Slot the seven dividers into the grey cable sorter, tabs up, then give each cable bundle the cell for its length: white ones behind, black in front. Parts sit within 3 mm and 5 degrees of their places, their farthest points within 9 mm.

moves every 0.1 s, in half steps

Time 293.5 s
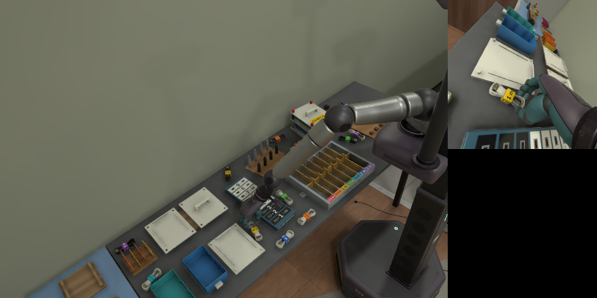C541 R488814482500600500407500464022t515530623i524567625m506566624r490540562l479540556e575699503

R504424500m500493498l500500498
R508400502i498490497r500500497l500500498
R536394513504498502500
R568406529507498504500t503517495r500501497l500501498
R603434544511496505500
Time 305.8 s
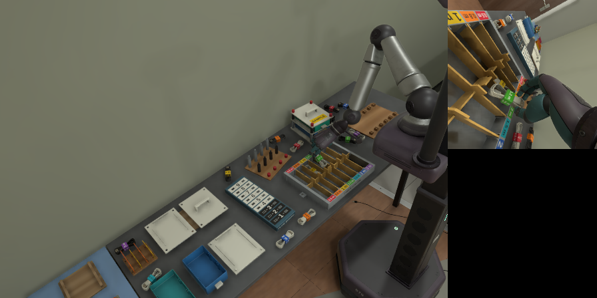C541 R570799565463588529425490435022t515528624i524566625m506565625r490543556l478542551e642680607

R502538496
R502540496
R502536496
R501530498
R503520499
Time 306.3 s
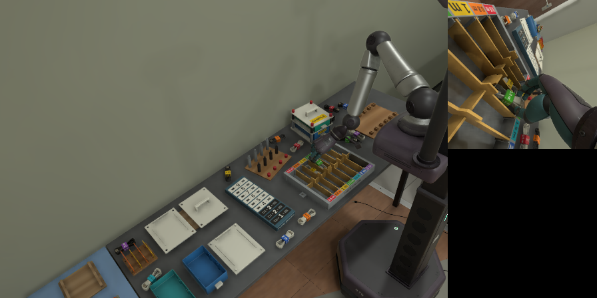C541 R570806564463588529425490435022t515528624i524566625m506565625r490543556l478542551e639688609

hold
hold
hold
hold
Rt501515496i499493498m500493497
Rt499500500i500499500m500499500
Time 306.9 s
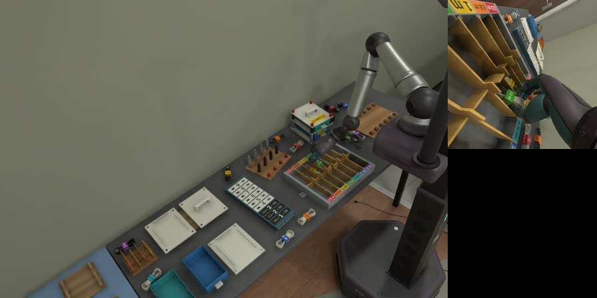C541 R570807565463588529425490435023t515528624i524566625m506566626r490543556l478542551e639689609

Rt500498500i500502500m500502500
Rt500497500i500504500m500504500
Rt500491500i500511500m500510500r500499502l500499501
Rt500478499i500520500m500517500r500496504l501498505
Rt501470499i500530500m500529499r500499505l500499503
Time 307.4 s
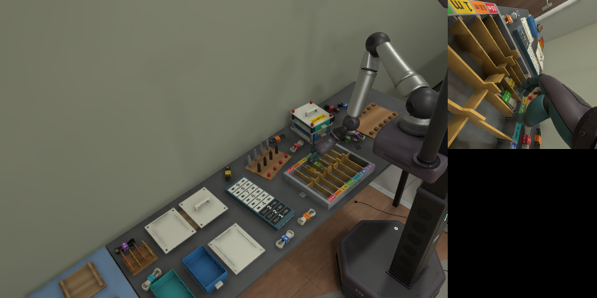C541 R570807564463588529425490435055t515512625i524583626m506580626r490541559l478541554e639689609

Rt501475499i499525499m500525500r500499503l501498505
Rt500482499m500521500r500501504l500500503
R500490500t500513500i500490499m500489499r500499506l501499505
R500472500497500496500t500514500i500487500m500490499
R498454486494496495500i500488500m500490499
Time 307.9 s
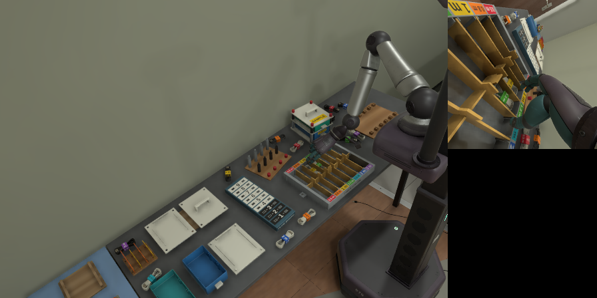C541 R570805565464589528425490435069t515506624i524590625m506590625r490540566l479539560e639688609

R494442457493490492500t500510500i500487500m500488500
R489446421492482489500t500513500i500487500
R485460390491476487500t500513500i500488500m500488500
R480476372492470485500t500502500i500499500m500499500e412472457
R474488365491464482500t500509499i500495500m500495499r500500498l500500498e406486456
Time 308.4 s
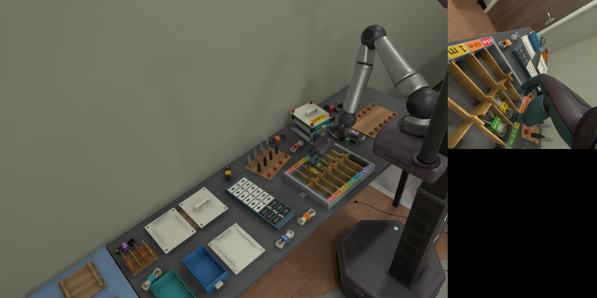C541 R567797547468593518434492426045t515518624i524577625m506579625r490540566l479539560e631677602

R474494367493458483500t500499500i500499500m500499500r500500499l500499500e409496458
R472496375493456483500t500510498i500493499m500493498r500500498l500500499e414502458
R472496384494454484500t500499500i500499500m500497500r500500501l500500501
R472498393494454484500t500507499i500496499m500497499r500501500l501500500
R472498402496454485500t500496501i500502500m500500501r500500501l500500501
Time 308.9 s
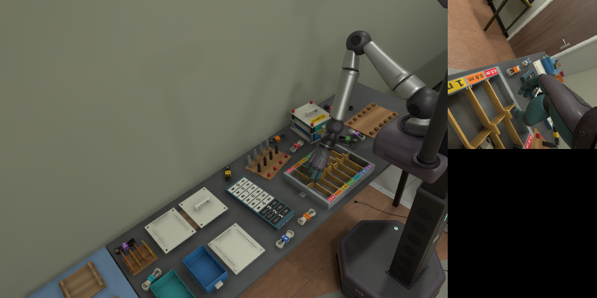C541 R562796523476597506458495409032t515525623i524571625m506573624r490540565l479539559e613678594

R472500411497454488500t500497501
R471500419497454488500i500502501
R471500426499454488500
R472500431499452488500
R471500432501452489500
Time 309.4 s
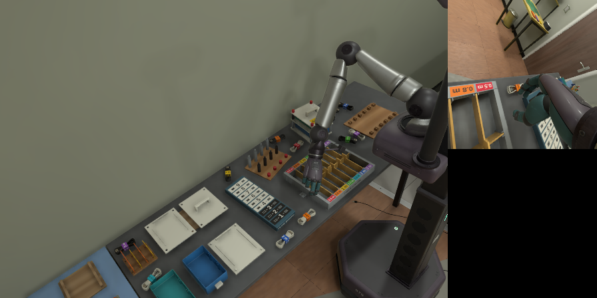C541 R556797508484599498488496401037t515521624i524573626m506573625r490540566l478539560e603686590

R472500435502452487500
R470500439503452488500
R470500443503452490500
R471500446503452490500
R473500451504452493500
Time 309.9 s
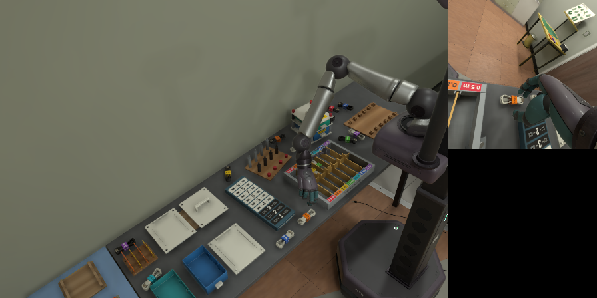C541 R550797496492600496521498402037t515521624i524573626m506573625r490540566l478539560e592696582

R472500453504452493500
R472500453505452494500
R472500453506454492500
R474504454506454492500
R474510456505456494500
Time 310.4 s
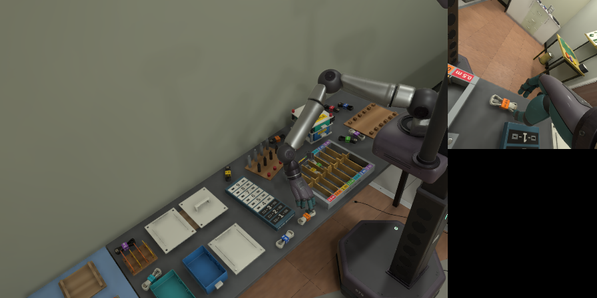C541 R544798487498600498551499414037t515521624i524573626m506573625r490540566l478539560e581703568

R478518463504462495500
R485526475504474497500
R494528486503484499500
hold
hold
